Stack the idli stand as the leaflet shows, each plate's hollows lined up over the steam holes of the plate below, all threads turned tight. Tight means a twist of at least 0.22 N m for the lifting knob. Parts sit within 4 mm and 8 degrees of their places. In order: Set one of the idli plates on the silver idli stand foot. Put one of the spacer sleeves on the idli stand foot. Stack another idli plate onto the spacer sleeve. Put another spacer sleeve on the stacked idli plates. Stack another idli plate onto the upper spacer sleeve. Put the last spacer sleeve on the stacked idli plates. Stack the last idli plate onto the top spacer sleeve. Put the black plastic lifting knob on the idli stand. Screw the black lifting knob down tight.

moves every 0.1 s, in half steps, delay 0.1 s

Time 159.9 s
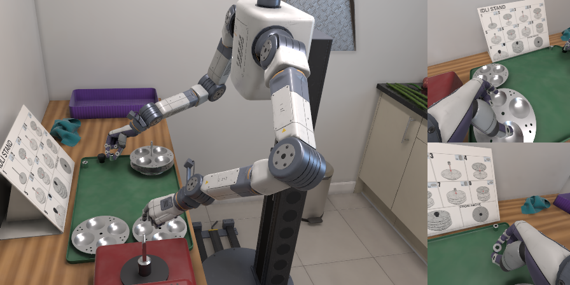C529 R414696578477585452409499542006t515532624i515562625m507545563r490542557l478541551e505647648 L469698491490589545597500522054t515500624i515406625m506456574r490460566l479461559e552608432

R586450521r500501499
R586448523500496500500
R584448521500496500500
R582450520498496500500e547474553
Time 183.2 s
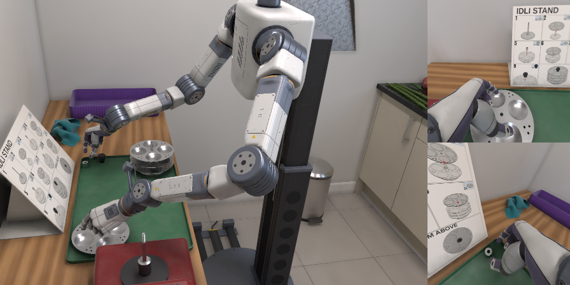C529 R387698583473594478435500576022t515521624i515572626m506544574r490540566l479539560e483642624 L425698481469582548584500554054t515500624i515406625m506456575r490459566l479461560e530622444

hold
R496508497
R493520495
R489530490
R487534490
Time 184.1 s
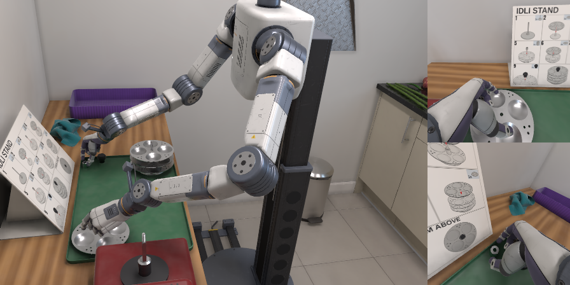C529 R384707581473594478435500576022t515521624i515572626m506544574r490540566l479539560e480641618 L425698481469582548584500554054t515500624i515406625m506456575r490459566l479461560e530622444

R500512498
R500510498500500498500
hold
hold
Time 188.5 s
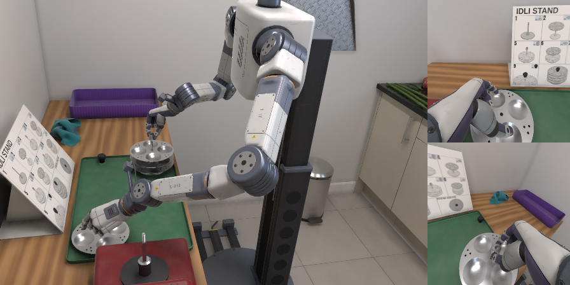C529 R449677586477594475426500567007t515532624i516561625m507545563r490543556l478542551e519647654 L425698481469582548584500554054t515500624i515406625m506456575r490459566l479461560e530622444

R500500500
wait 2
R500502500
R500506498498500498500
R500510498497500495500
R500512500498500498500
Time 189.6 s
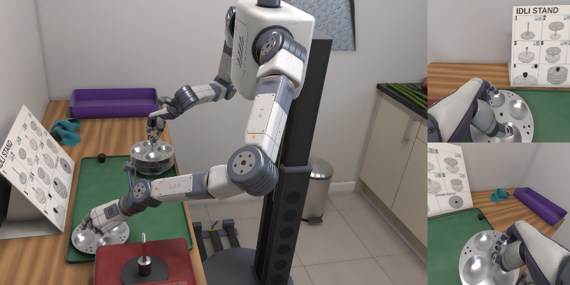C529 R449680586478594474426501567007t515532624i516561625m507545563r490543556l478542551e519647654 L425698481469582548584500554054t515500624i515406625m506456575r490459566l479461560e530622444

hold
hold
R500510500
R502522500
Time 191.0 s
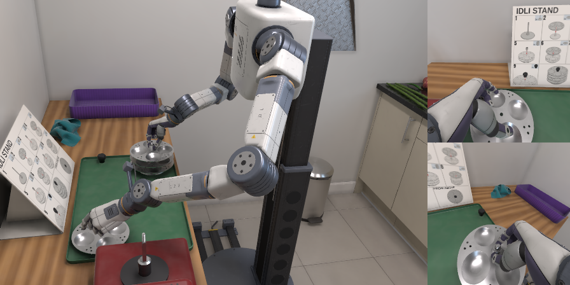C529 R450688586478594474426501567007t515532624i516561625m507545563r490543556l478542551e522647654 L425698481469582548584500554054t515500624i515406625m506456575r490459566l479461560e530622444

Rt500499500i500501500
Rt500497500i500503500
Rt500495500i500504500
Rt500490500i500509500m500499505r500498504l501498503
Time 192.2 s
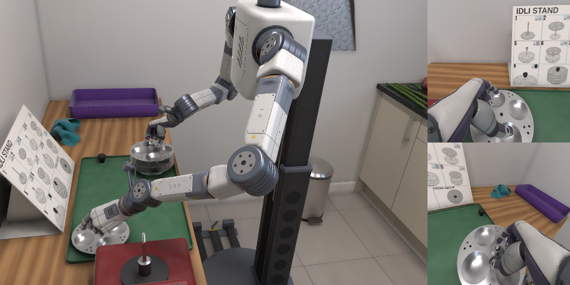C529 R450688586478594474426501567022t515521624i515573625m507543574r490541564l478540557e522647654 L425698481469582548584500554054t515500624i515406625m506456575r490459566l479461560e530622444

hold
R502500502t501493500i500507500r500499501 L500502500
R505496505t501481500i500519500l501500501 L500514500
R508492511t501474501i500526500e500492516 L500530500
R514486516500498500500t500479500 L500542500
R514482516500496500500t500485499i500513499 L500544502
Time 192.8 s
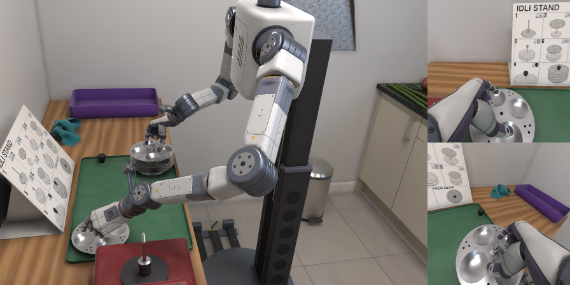C529 R451688587478594474426502567047t516505625i515590626m507543574r490540566l479540559e522647655 L425700481469582548585500553054t515500624i515406625m506456575r490459566l479461560e530623445

R507478497500490500500 L500538510
R494478475500484500500l500499501 L503528519
R483480453500480500500 L505514531500498500500
R474484442500476500500 L506506541
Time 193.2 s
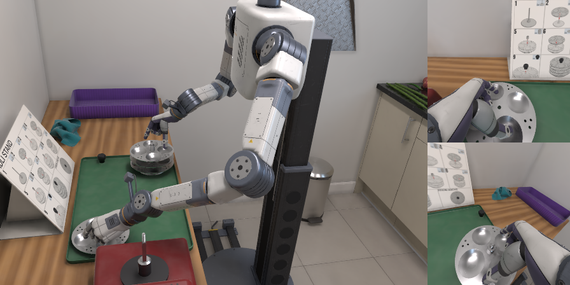C529 R452683587480594472421501562068t515490624i515603625m507543574r490540566l479539559e521645658 L425708483469582548585500553054t515500624i515406625m506456575r490459566l479461560e529628450

R471490437500476500500 L504500551
R471496439498476502500e456506471 L504500551
R473504439498476502500e457504473 L506502554
R473510439500476500500e460502472 L506500552i499501500
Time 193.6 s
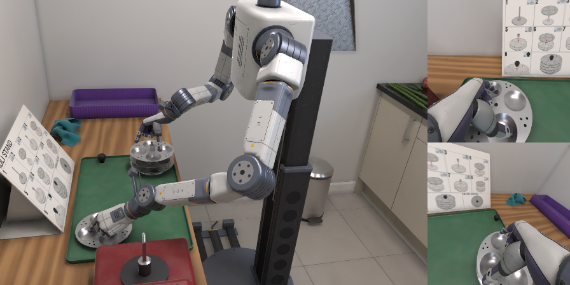C529 R446681573485594468411501546068t515490624i515603625m507543574r490540566l479539560e511647650 L427709493469582548584500554055t515500624i515405625m506456575r490459566l479461560e531634455

R473514437500476500500 L506500552
R471516439500476502500 L505498547
R473520439498476502500 L505486535e499502504
R473520439498476500500 L502470516
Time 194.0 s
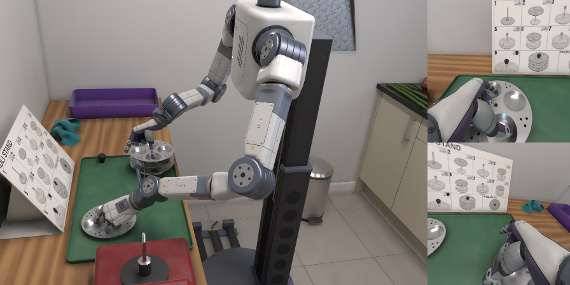C529 R440684561490594467405501531068t515490624i515603625m507543574r490540566l479539560e505648645 L428709503469582548584500554055t515500624i515405625m506456575r490459566l479461560e532637459

R473520439500476500500 L498464500
R473518437500476500500 L499468492t500506500i501494500
R473518437500476502500 L500478486498504500500t500509499i501491499
R471518437498476502500e459492464 L501488480496508497500
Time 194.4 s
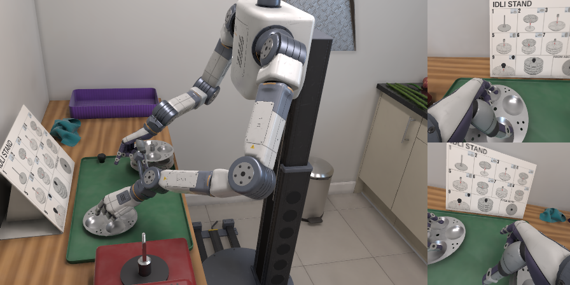C529 R434689547496594465401501512068t515490624i515603625m507543574r490540566l479539560e496647635 L428702504469582548584500554059t515504624i515402625m506456575r490459566l479461560e532634455

R471520439500476500500e457488463 L502492470492514497500
R471520439500476500500e460486460 L504492460489520494500
R473518437500476502500e464486456 L506488448487524494500t500501500
R473518439498478502500 L507486440485526494500
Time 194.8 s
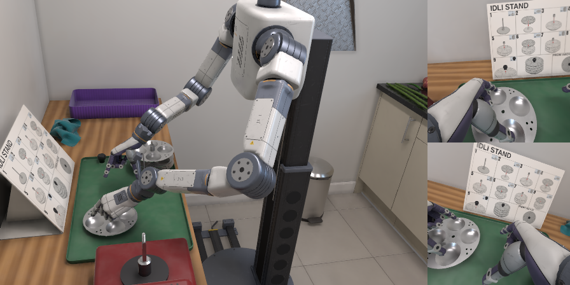C529 R429692535502594465400500497068t515490624i515603625m507543574r490540566l479539560e489645629 L429700498475585546589501546067t515509623i515397624m506456575r490459566l479461560e530628449

R477520448498480500500 L507484438483528493500
R480524457500484500500 L507486440483528491500
R488530474500490500500 L506500448485524492500
R494530487500494500500 L506514462489518494500
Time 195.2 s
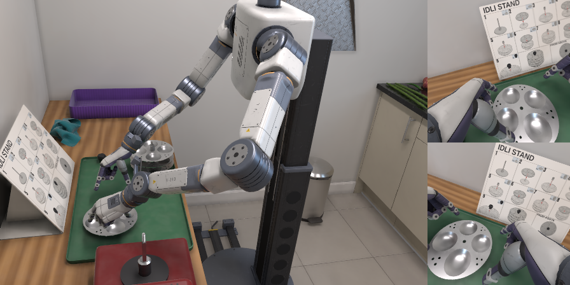C529 R424697524506594465402500482068t515490624i515603625m507543574r490540566l479539560e483642620 L431698486487591539596501528068t515510624i515397624m506456575r490459566l479461560e525614440

R498526498 L503524480
R500516500 L501524492
R500510500 L502518500
L502506502
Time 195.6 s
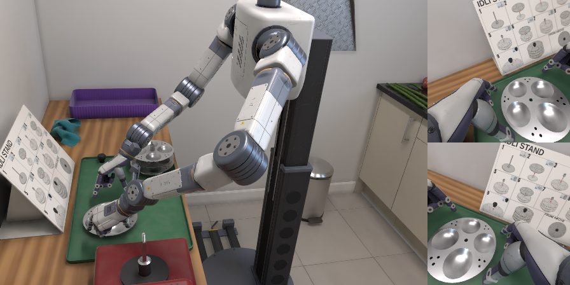C529 R423702522507594465402500479068t515490624i515603625m507543574r490540566l479539560e483642617 L432702480493593535598500520068t515510624i515397624m506456575r490459566l479461560e521611439

R500500500
hold
hold
hold
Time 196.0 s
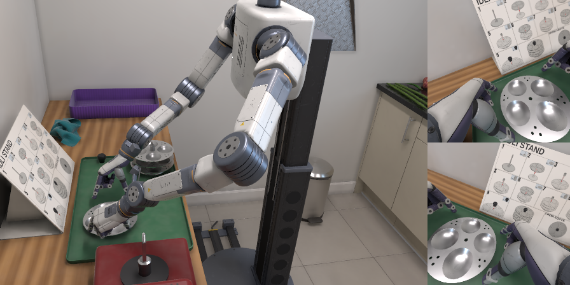C529 R423702522507594465402500480068t515490624i515603625m507543574r490540566l479539560e483642617 L432702480493593535598500520068t515510624i515397624m506456575r490459566l479461560e521611439

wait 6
R501512496 L500512502
R501524492 L499526504
R503532490 L500534502
R503534494 L500532502
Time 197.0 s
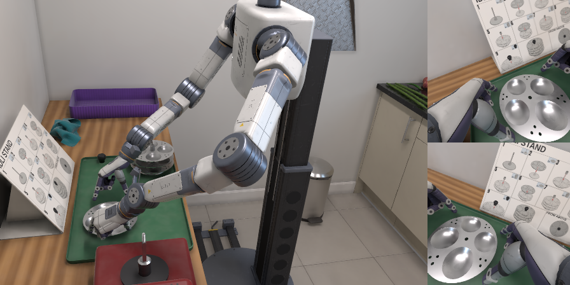C529 R423705522507594465402500480068t515490624i515603625m507543574r490540566l479539560e483643615 L432705481493593535598500520068t515510624i515397624m506456575r490459566l479461560e521613441

R503526492 L499524506
R502512488 L496512512
R502504486 L496504516
R502500486 L498500514
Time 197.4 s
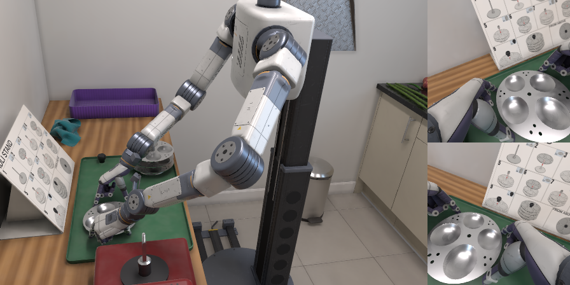C529 R424710520507594465402500480068t515490624i515603625m507543574r490540566l479539560e484643612 L431710482493593535598500520068t515510624i515397624m506456575r490459566l479461560e520616443

L499500510
R503498494
Lt502498501
Rt501504501i501498501 Lt502494502i500506502
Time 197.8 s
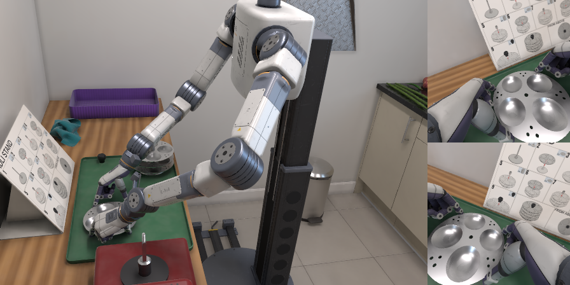C529 R424710518507594466402500480069t514490624i514603624m507543574r490540566l479539560e484643610 L431710484493593535598500521070t513511623i515396624m506456575r490459566l479461560e520617444

Rt501508502i501493502m500500499r500500499l500501498 Lt502489503i500511503m500500498r500500498l500500499
Rt501511503i501490503m500500497r500500497l501500497 Lt502486503i501513503m500500497r500500497l501500497
hold
Rt503510502i501490503m500500497r500500497l501501497 Lt504490502m500500497r500500497
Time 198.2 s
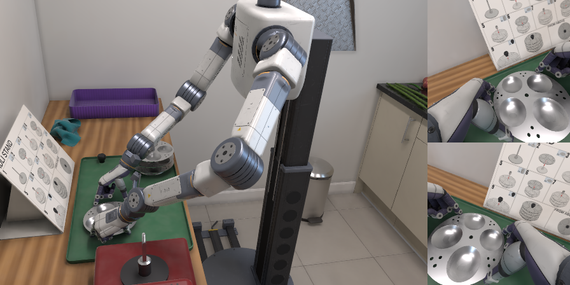C529 R424710518507594466402500480065t513492624i514602625m507543573r490540565l479539558e485643610 L431710483493593535598500521064t512507624i514401625m506456573r490459565l479461559e520617444

Rt505509502i502492502m500500497r500500497l501500497 Lm500500497r500500497l500500497
Rm500500497 Lm500500497
Rm500500497r500500497l500500498 L497498508m500500497r500500497
Lm500500497r499500497l500499498
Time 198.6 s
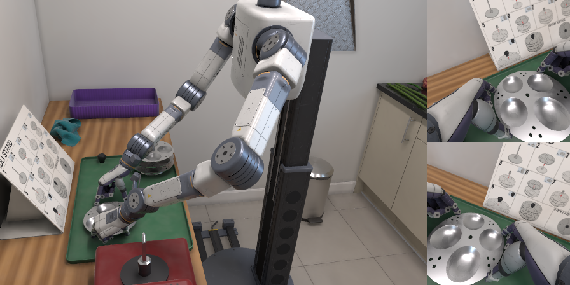C529 R424710519507594466402500480061t512495625i513599626m507543569r491540561l480539555e484643610 L431710483493593535598500521059t512504625i514403626m506456569r491460561l479461555e520617444

Rm500500497r500500497l500500498 L497496508
R503486494e493496505 L499486508i501507501m500500497r500499497l500499498
R503472496i501494502m500500497r499501498l500501498 L500472512
R503456509498496502500 L502458525500498500500e508486487
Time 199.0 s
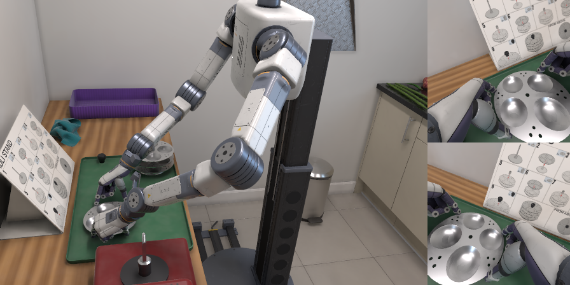C529 R424710519507594466402500480061t512495625i513599626m507543566r491540558l479539553e484643611 L431709483493594535598500521058t512503625i514404626m506456566r490460559l479460553e520617444

R506450525498492502500 L510450542500496500500t505494501m500499498r500499499l500499499e516494488
R511450550498488500500t506507502m500501499r500501499l500501499 L520452570502490500500e524512500
R514456569498484498500 L527458589502486500500e527530510
R514458579498482500500 L530460599502484502500m500500499r499499499l500499499e519536519
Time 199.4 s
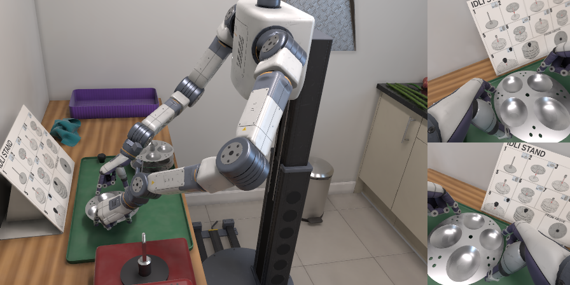C529 R425701525508594466403499476061t512495625i513599626m507543564r490541557l479541552e482642621 L434701489492594534597500525058t512503625i513404626m506455563r490458557l478459552e524616441

R514460581498482500500m500501499r500502499 L531458602502484502500
R514460579500482500500 L529458601502484500500
R514460579500482498500 L531460604502484500500
R514458579498482498500 L531460602500484500500
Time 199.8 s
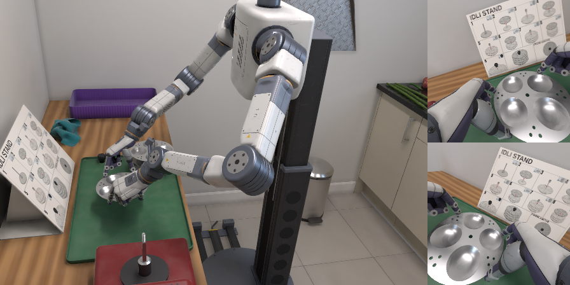C529 R427693542512594467407499464061t513496625i513599626m507545563r490542556l478541551e481637642 L440693508487594533593500536058t512503625i513404626m506455563r490457556l478458551e527623446

R517458577498482498500e493446590 L531460604500484500500e482546554
R516460579498482500500e493440586 L529460603502484500500e477546561
R517460577498482500500 L529460603502484500500e475546569
R517462577498482498500 L531460604502484500500e474548579
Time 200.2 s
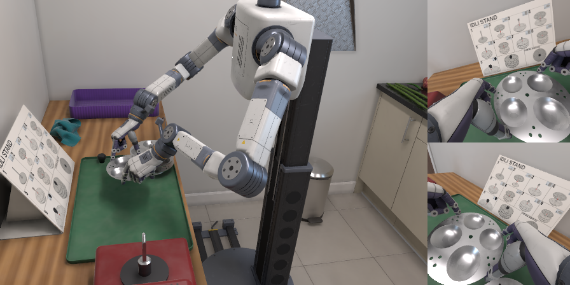C529 R430684562516594469412499452061t513496625i512599626m507545563r490543556l478541551e480623665 L447684530483593531588500548058t512503625i513404626m506455563r490457556l478458551e524635459

R517462577500482498500 L531462604500482500500e472548591
R518468580498482498500 L531470606500482500500e475546599
R518476582498482498500 L530474608500484500500e478542608
R520486582498482498500 L530484608502484500500e481536610
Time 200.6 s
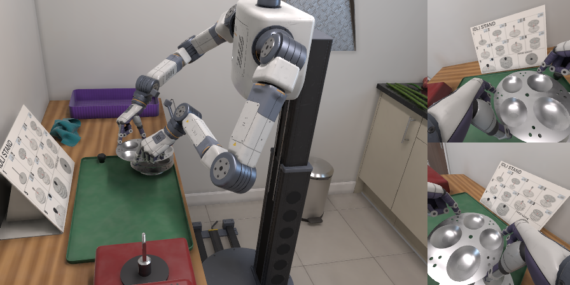C529 R433677579520594471419500442061t513496625i512599626m507545563r490543556l478541551e482609679 L454677550479594528581500559058t511503625i513404626m506455563r490457556l478458551e520644478

R519492578498482500500 L529492605502484502500e487528611
R518498567498484500500 L525498593500486502500e493520600
R516502553500488498500 L519500576500490500500e496514582
R513512532500492498500 L511508548502494500500e498508552
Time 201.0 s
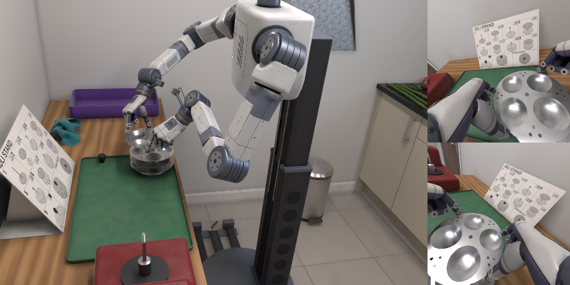C529 R436676594522594473425499434061t512496625i512599626m507545563r490543556l478541551e486601686 L460676567476593526575501567058t511503625i513404626m506455563r490457556l478458551e518648494

R510518512 L504516525
R508516499 L499514510
hold
L497500506500500500500
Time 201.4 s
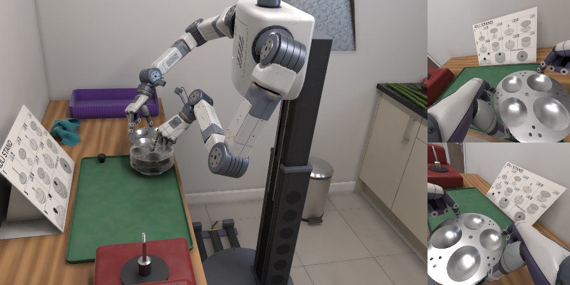C529 R437679599524594474427499431061t512496625i512599626m507545563r490543556l478541551e487599688 L461679573475593526573500569058t511503625i513404626m506455563r490457556l478458551e519649501

L497498506
hold
hold
hold
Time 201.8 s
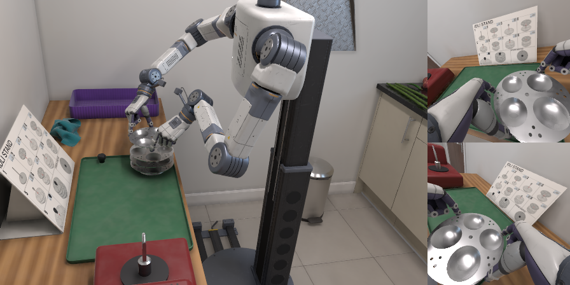C529 R437679599524594474427500431061t512496625i512599626m507545563r490543556l478541551e487599688 L462679573476594525572500569058t511503625i513404626m506455563r490457556l478458551e519649501

R507508493500502498500 L496504501502504502500
R511516496498506498500 L494512499502508502500
R511518496498508500500 L492516499500510500500
R511516496498506500500 L492514499500508500500
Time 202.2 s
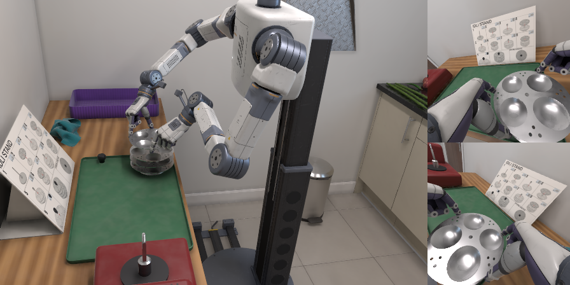C529 R437681599523594474426500433061t512496625i512599626m507545563r490543556l478541551e488600688 L461681572476593526574500567058t511503625i513404626m506455563r490457556l478458551e519649499

R509514495500504500500 L496512501
R507514495500502498500 L497510504
R507510495 L497508506
R505510495 L495508505
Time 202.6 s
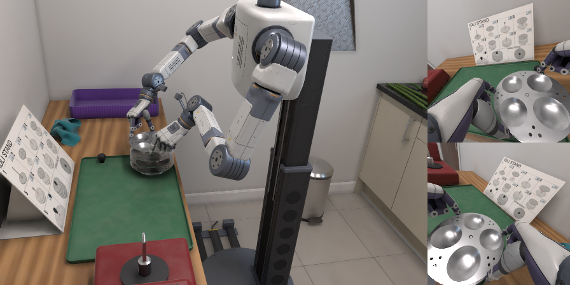C529 R437683599523594473424500435061t512496625i512599626m507545563r490543556l478541551e488601687 L461683572477594527576500565058t511503625i513404626m506455563r490457556l478458551e520649498

hold
L497500504
R507500493
hold
hold
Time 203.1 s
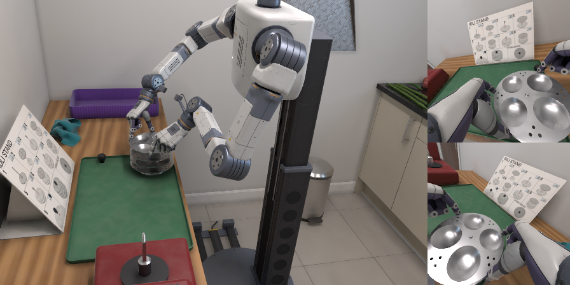C529 R437684599523594473424500435061t512496625i512599626m507545563r490543556l478541551e488602687 L461685572477594527576500565058t511503625i513404626m506455563r490457556l478458551e520649498

hold
R507506495 L497504506
R507512495 L497508506
R507514495 L497510506
R507512495 L497510506
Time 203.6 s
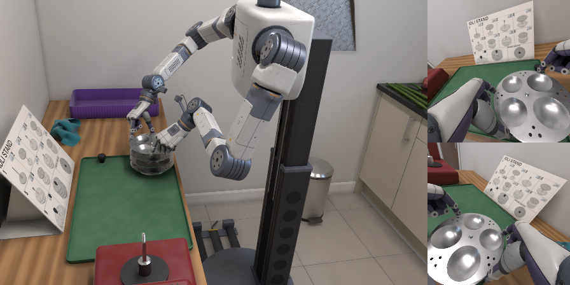C529 R437685599523594473424500435061t512496625i512599626m507545563r490543556l478541551e488602687 L461686572477594527576500565058t511503625i513404626m506455563r490457556l478458551e520649498

R507508495
hold
hold
R500502500t503503501i501497501 L502500498t502497501i501503501
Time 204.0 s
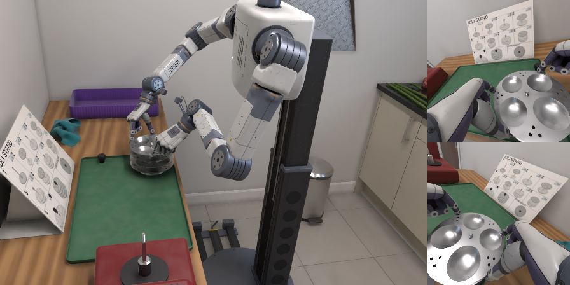C529 R437687600523594473424500435061t512496625i512599626m507545563r490543556l478541551e488603686 L461687572477594527576500565058t511503625i513404626m506455563r490457556l478458551e521650498

R495502507t500499500i500499500 L507500493t500501500i500501500
R490500513t500498499i500502499 L512500488t500503500i500498500e503498482
R488496514t499496499i500505499 L512496486t499505499i499494499
R488486512t500495499i500508498m500499503r500499502l500499501 L510486485t501507498i501491498m500501504r500500503l500501503
